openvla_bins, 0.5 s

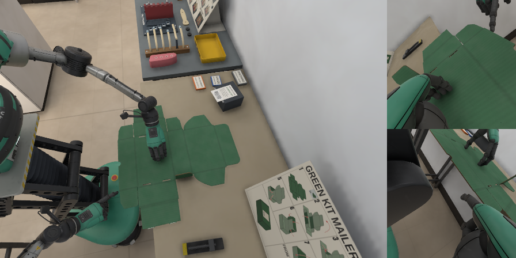R -385 351 827, 3 46 89, 70 -64 31, 96, tips 17 -31 114, 27 143 97, 6 40 64, -10 38 59, -21 38 55. L -176 88 905, 0 50 87, -20 -85 49, 87, tips 15 3 125, 21 -99 125, 5 -100 124, -12 -97 122, -27 -97 106. Base. Camera 1645, 2 -51 -86

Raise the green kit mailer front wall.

148 108 121 128 128 128 255 128 128 128 128 128 128 128 128 128 128 128 128 128 128 128 128 128 128 128 128 128 188 128 128 128 127 131 128 127 131 129 128 128 128 128 128 128 128 128 128
